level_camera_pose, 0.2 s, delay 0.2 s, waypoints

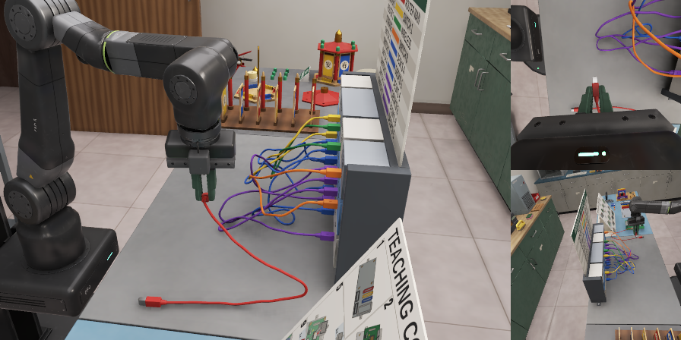R -88 433 705, 0 99 17, 100 0 -1, 11. Base. Camera 591, 0 48 88, 100 0 0
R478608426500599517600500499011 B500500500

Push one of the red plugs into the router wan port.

R486592447529596496571475434000
